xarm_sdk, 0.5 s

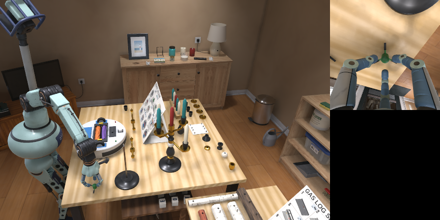R 367 -520 43, 0 1 -100, -12 -99 -1, 39, tips 0 -28 147, 24 14 147, -24 14 147. Base. Camera 560 -1471 1080, 17 83 -53, 98 -19 2
arm.set_servo_cartesian([367.2, -520.1, 43.0, -179.2, 0.2, -7.0])
arm.set_gripper_position(233)
arm.move_thumb(0.0, -27.6, 146.9)
arm.move_index(23.5, 13.9, 146.8)
arm.move_middle(-23.9, 13.8, 147.0)
base.move(0.0, 0.0, 0.0)

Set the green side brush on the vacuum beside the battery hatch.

arm.set_servo_cartesian([367.6, -520.9, 21.7, -179.2, 0.1, -7.0])
arm.set_gripper_position(236)
arm.move_thumb(0.0, -27.5, 147.5)
arm.move_index(24.1, 13.8, 146.1)
arm.move_middle(-24.1, 13.8, 147.0)
base.move(-0.1, 0.0, 0.0)
